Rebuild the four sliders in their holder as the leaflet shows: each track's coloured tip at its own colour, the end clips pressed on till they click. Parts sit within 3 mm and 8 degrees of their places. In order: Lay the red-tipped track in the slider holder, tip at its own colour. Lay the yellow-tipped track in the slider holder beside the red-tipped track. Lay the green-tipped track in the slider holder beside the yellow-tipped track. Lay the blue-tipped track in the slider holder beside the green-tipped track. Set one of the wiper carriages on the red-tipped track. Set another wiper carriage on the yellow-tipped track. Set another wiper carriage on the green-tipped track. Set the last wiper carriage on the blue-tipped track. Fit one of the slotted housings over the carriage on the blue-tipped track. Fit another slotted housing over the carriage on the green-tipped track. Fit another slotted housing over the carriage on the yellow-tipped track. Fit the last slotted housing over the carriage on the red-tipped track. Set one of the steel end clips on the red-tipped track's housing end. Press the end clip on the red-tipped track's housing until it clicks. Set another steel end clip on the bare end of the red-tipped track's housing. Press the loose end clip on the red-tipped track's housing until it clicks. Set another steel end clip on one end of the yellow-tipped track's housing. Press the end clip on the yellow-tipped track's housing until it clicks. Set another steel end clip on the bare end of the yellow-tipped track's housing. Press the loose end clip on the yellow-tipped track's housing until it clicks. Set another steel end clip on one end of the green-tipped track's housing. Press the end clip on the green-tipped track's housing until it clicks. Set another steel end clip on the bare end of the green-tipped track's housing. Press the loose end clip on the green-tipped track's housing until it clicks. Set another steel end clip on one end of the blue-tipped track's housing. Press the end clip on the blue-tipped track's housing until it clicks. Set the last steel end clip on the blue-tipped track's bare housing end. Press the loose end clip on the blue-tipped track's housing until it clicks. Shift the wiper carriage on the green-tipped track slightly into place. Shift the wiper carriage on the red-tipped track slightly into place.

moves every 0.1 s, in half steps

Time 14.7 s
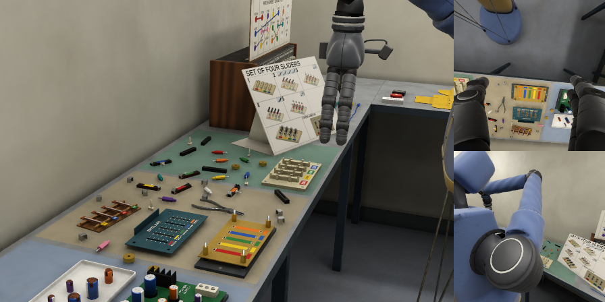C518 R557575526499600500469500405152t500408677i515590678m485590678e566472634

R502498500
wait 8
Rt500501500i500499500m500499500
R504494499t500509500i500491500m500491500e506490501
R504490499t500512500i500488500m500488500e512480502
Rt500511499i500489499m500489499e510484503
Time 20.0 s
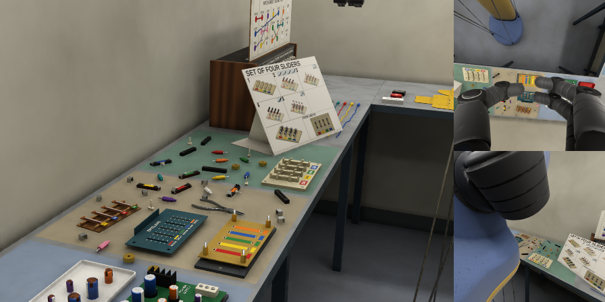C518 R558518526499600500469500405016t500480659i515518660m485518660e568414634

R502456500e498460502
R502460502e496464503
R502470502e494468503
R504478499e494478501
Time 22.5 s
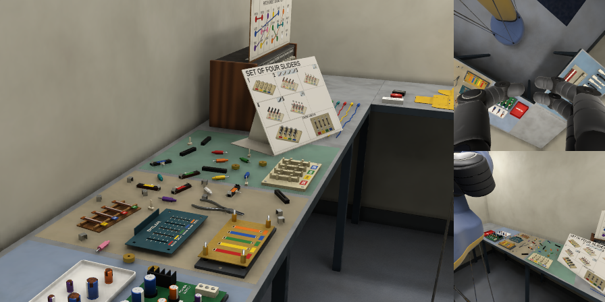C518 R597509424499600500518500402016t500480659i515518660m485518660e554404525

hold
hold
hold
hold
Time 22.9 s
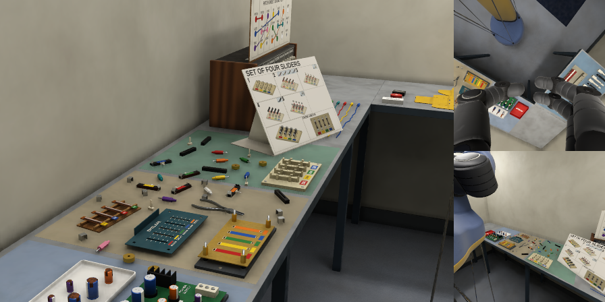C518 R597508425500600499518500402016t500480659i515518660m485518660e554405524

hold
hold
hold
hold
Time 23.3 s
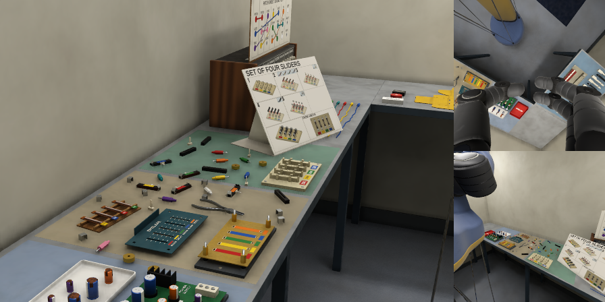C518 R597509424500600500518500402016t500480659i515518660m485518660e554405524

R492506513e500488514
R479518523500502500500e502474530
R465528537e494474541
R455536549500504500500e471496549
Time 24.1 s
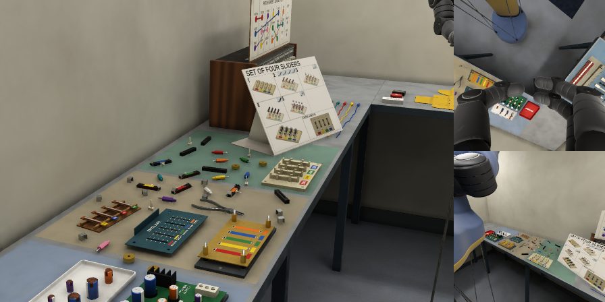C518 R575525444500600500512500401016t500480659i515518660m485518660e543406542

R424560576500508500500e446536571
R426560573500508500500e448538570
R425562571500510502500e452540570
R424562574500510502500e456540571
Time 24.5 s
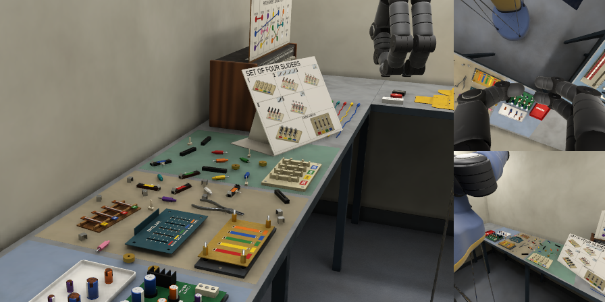C518 R559539460500600499505499400016t500480659i515518660m485518660e532414557

R424562574502510500500e458542573
R424560572502510500500e462542572
R424562572500512502500e466544570
R424560572500512502500e468542571
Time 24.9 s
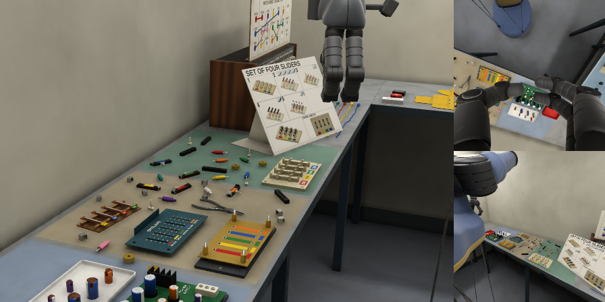C518 R541552476500600499497499400016t500480659i515518660m485518660e524422573

R424560572500512502500e470546571
R423560570500512502500e476544568
R425562571500510502500e478544568
R424560572500510502500e481544565
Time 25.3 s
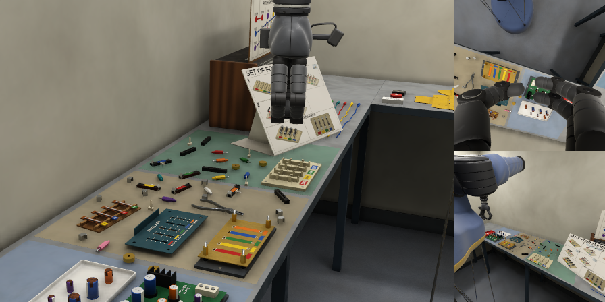C518 R525566492500600499489499401016t500480659i515518660m485518660e518431588

R425562571500512500500e483546565
R424562572500512500500
R424560572500512502500
R424560572500512502500e490544556
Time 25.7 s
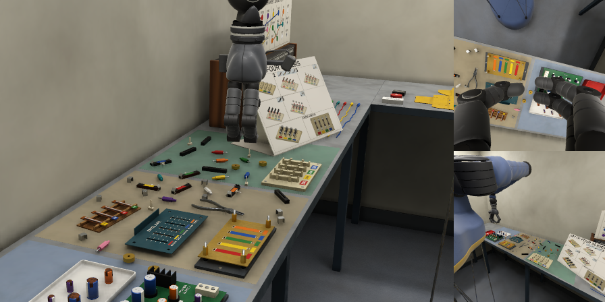C518 R508579507500600499481499402016t500480659i515518660m485518660e515441602

R424560572502512502500
R423560570500512502500
R423560570500512502500
R424562574500510502500e496544541
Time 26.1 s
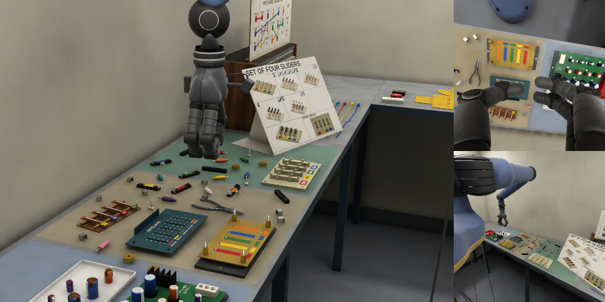C518 R490593523501600500472500404016t500480659i515518660m485518660e514450613

R424560572500510502500e497540537
R424560572500512502500e497546535
R423560570500512502500e497570547
R423562570500510502500e497582547
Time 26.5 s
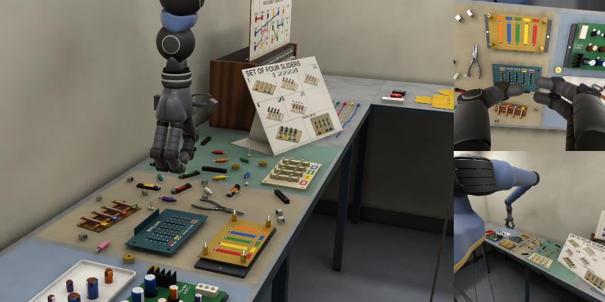C518 R474606538501600500465500406016t500480659i515518660m485518660e513460621

R422562574500510502500e497572533
R422560574500510502500e499552520
R423560570500508502500e497554510
R423560570500508502500e500566512
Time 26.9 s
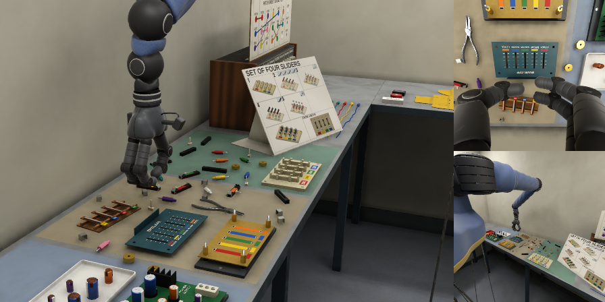C518 R457620554501600500459500409016t500480659i515518660m485518660e513473626

R421558570501508504500e499568508
R425562569500508502500e501584506
R427552565500508502500e499576496
R438554560500506502500e500564486
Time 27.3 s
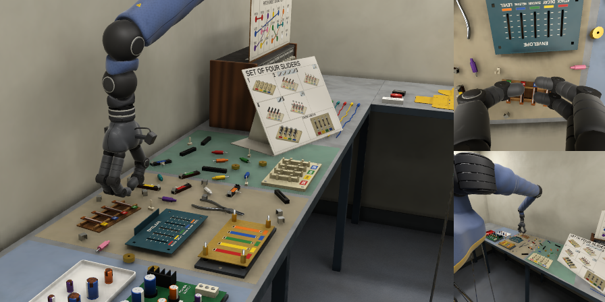C518 R442631568502600500454500411016t500480659i515518660m485518660e513487628

R448544546501504504500
R460538534501504504500
R475530522
R486522512
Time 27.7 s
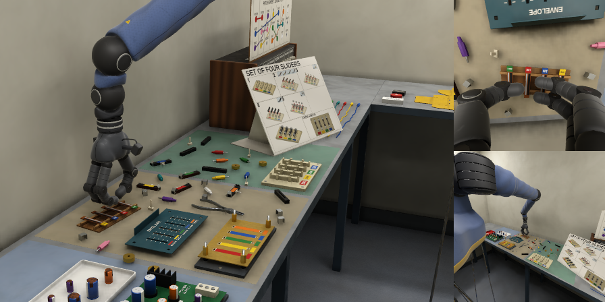C518 R432641577501600500451500413016t500480659i515518660m485518660e513495625

R494508503
hold
R502496498
hold
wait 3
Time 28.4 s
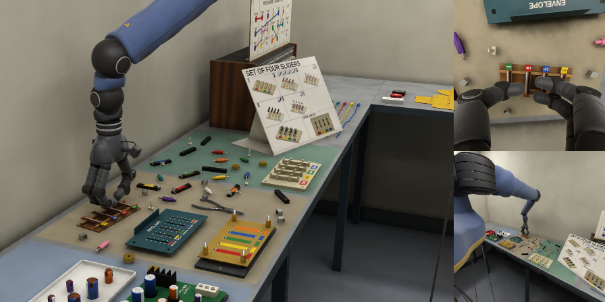C518 R431642577500600500452500413016t500480659i515518660m485518660e513497624

hold
R504496497
R503494495
R503494495
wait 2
R504498499
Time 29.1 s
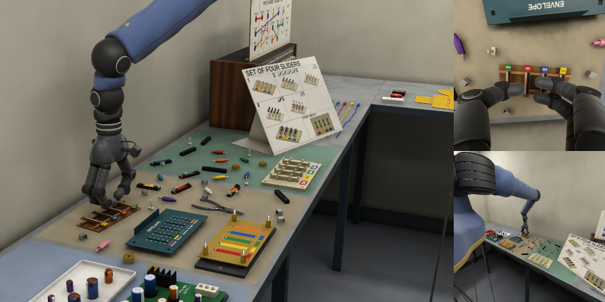C518 R432642577500600500452500413016t500480659i515518660m485518660e513496624

R504502501
R505506503
R505508503
R504506501
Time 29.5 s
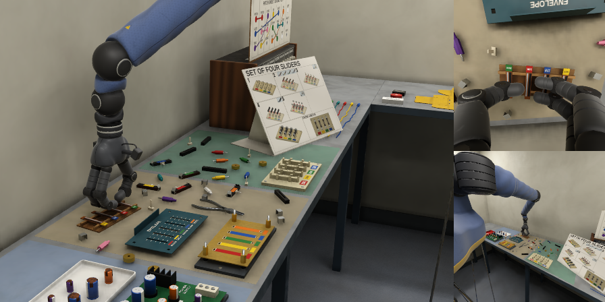C518 R432644578500600500452500412016t500480659i515518660m485518660e513498625

R504506499
R502508498
R502508498
R504508499
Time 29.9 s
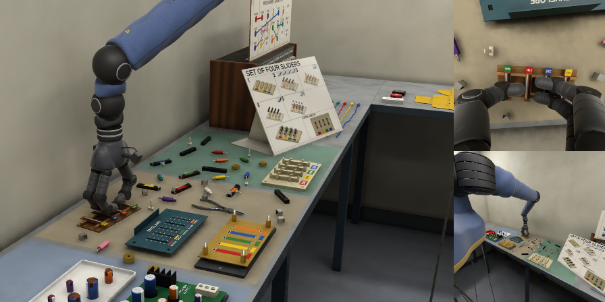C518 R432646578500600500452500413016t500480659i515518660m485518660e513499624

R504506499
R504504499
R504502497
R504502497
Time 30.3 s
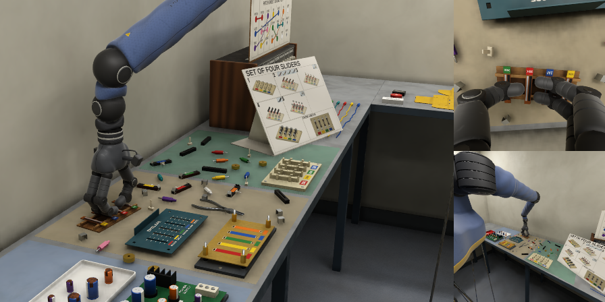C518 R432648578500600500452500413016t500480659i515518660m485518660e513501623

R502502498
R502500500
hold
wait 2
Rt500506500i500496501m500496501
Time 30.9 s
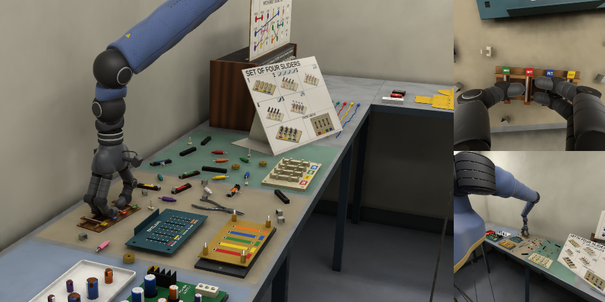C518 R432648578500600500452500412016t500480659i515518660m485518660e513501623

hold
Ri500495500m500495500
Rt500504500i500495500m500495500
Rt500503500i500495500m500495500
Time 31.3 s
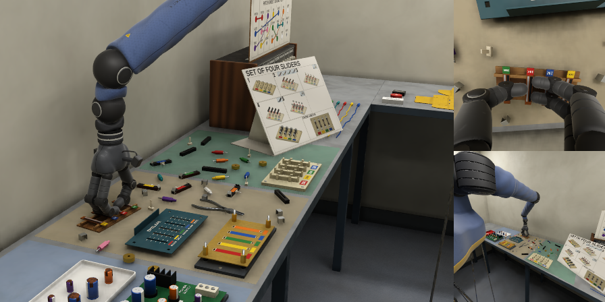C518 R432648578500600500452500413005t500486659i515513660m485513660e513501623

Rt500499499i500499500m500499500
Rt500501498i500499499m500499499
Rt500502497i500499498m500499498
Rt500504498i500498499m500498499
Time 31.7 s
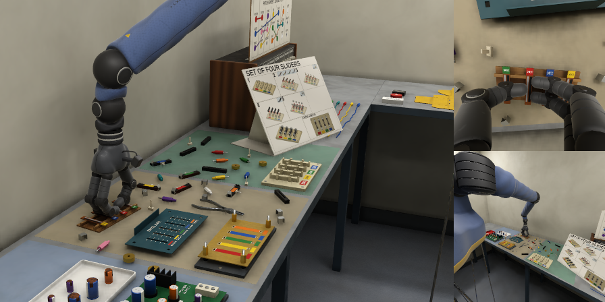C518 R432648578500600500452500413005t500485658i515513660m485513660e513501623

Rt500503499
hold
hold
R502482500
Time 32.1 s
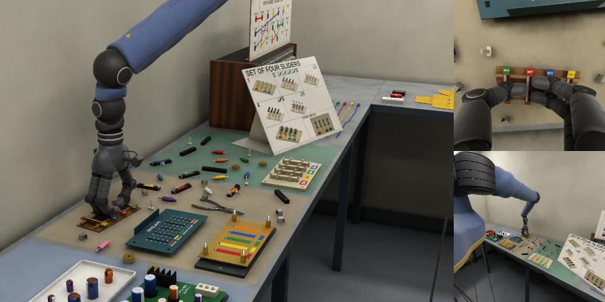C518 R432648578500600500452500413005t500486659i515513660m485513660e513501623

R506466501
R522450509
R545450520502498498500
R572458536
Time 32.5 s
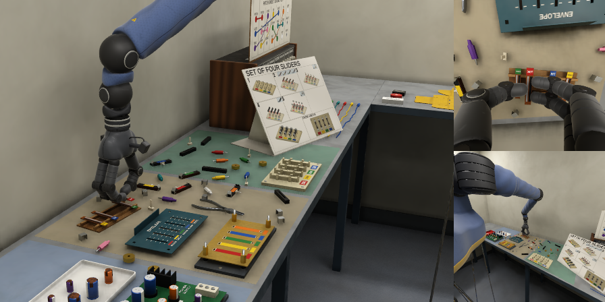C518 R438639581500600500452500412005t500486659i515513660m485513660e514494631

R593474545500496500500
R605486553
R609494555500496498500e540488593
R611496555500496498500e541486587
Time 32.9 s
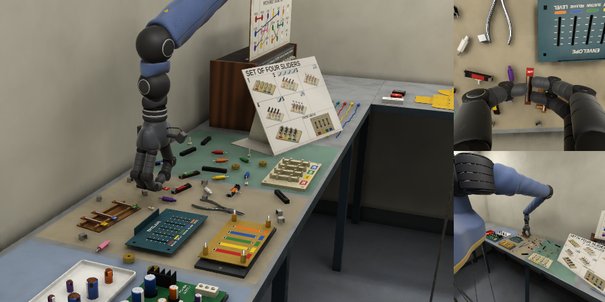C518 R460637592499600500455500411005t500486659i515513660m485513660e522489653

R611496553500496498500e547492588
R611496553500496498500e558518597
R611496555500496498500
R611496557500496498500
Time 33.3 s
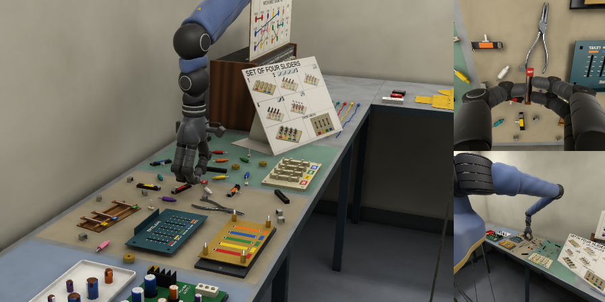C518 R483637604499600500457500410005t500486659i515513660m485513660e534490674

R609494553500494498500
R611496553e564496576
R609496553500496498500e567498573
R609496553500496498500e583518581
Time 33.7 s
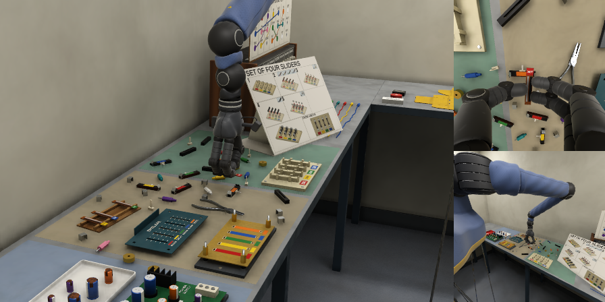C518 R505637616500600500460500408005t500486659i515513660m485513660e549489691

R609496555500496498500
R611496557500496498500
R607494553500496500500
R600498548502496500500
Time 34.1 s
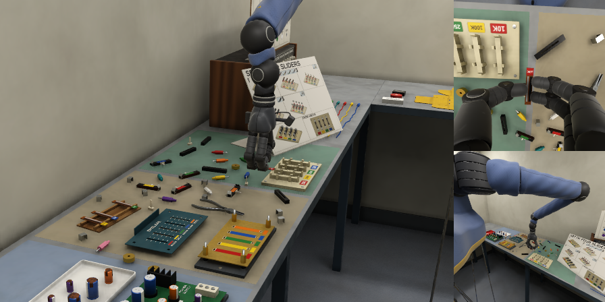C518 R528637628499600500463499407005t500486659i515513660m485513660e568492707

R591500543e572496548
R574504534500498498500
R559510528
R539514519i500497498m500497498
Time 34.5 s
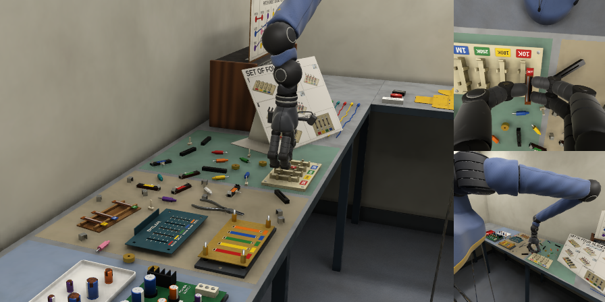C518 R542639635500600500464500407005t500486659i515513660m485513660e581492715

R524516511
R510510503t500504498i500496498m500496498
hold
R502496498
hold
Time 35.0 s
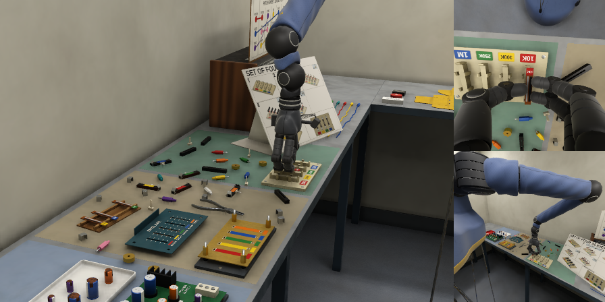C518 R544641636500600500464500407004t500486659i515513660m485513660e583493716

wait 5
R502498498
hold
R502498498
hold
hold
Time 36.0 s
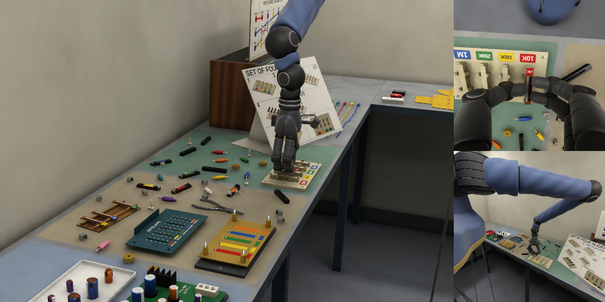C518 R544641636500600500464500407004t500486659i515512660m485513660e582493716

R498508502
R495518507
R495522507
R499518504502498502500
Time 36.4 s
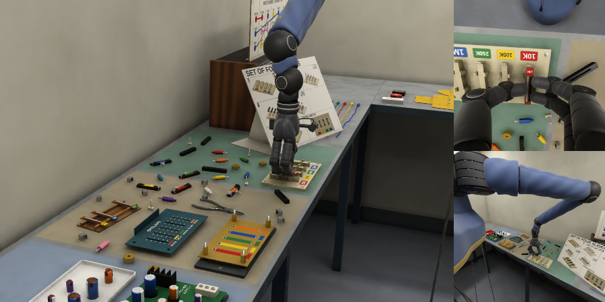C518 R543644637501600500464500407004t500486659i515512660m485512660e581494716

hold
R502500500
Rt500502499i500497499m500497498
hold
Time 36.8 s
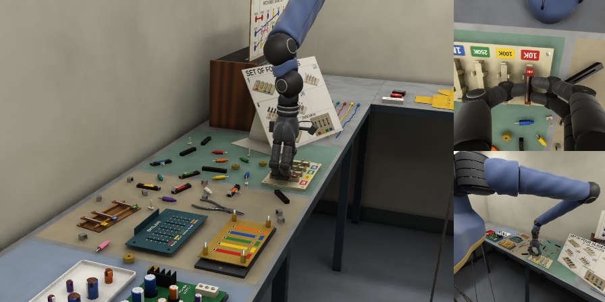C518 R543646637500600501465501406004t500486659i515512660m485512660e581494715

hold
hold
Ri500498499m500498499
Rt500501500i500499500m500499500
Rt500499500i500501500m500501500
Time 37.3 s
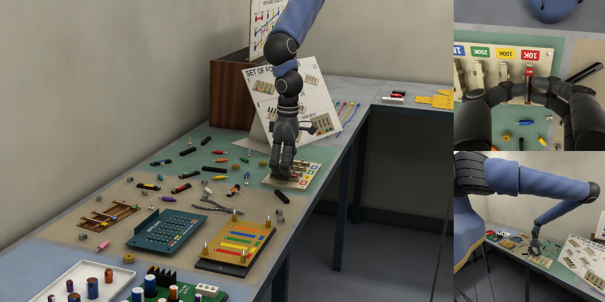C518 R543646637500600501465501406005t500485659i515512660m485512660e581494715

Rt500498500i500502500m500502500
Rt500496500i500504500m500504500
Rt500495500i500505500m500505500
Ri500505500m500505500
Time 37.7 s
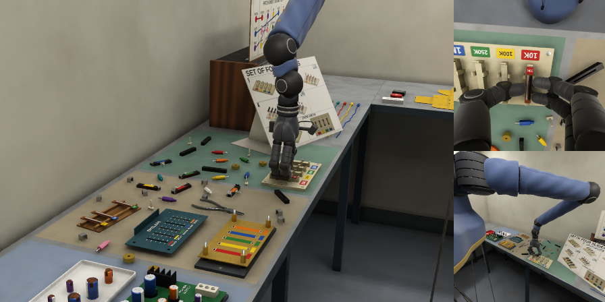C518 R543646638500600501465501406011t500482659i515515659m485515659e581494715

hold
Ri500503501
Ri500501501
Rm500500501
hold
R504494497
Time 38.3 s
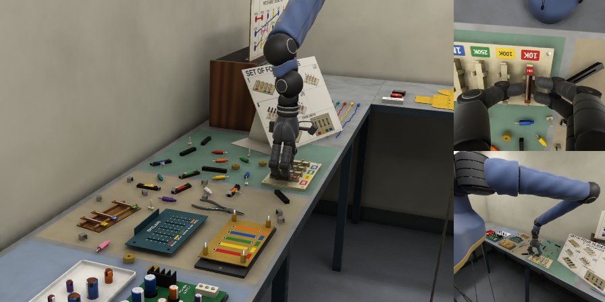C518 R543646637500600501465501406017t500479659i515519660m485519660e581494715

R504480497
R499462496
R484450488500502500500
R466448477
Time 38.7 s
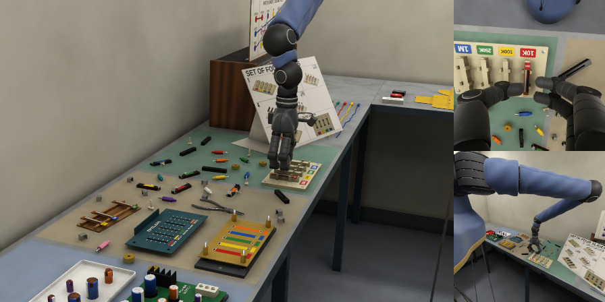C518 R541638636500600500464500407017t500479659i515519660m485518660e583492716

R435462457
R410480440500502500500
R397494432e404504435
R395498432500504500500e405502431
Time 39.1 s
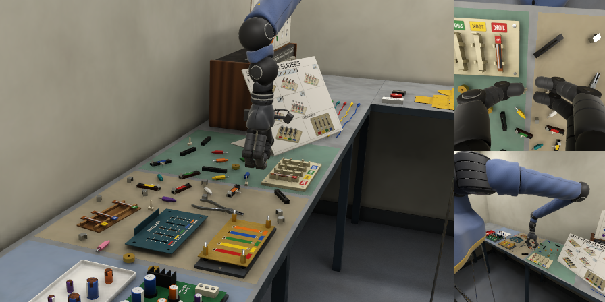C518 R521635624500600500463500407017t500479659i515519660m485518660e567492707

R397498432500504500500e411506428
R399498432500504500500e417506427
R399498432500504502500e423508426
R395498430500504502500e424510420
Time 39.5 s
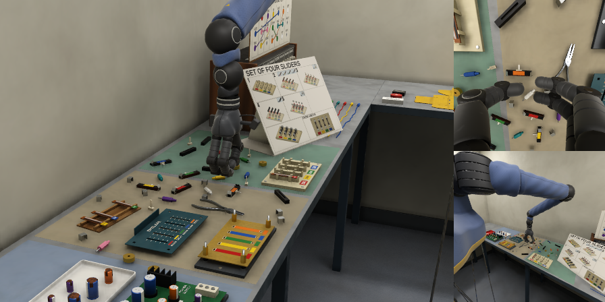C518 R499635610500600500460500408017t500479659i515519660m485518660e549493691

R395500432500504502500e427510418
R395498432500504502500e431510415
R395498432500504502500e437514414
R397498430500504502500e438512408
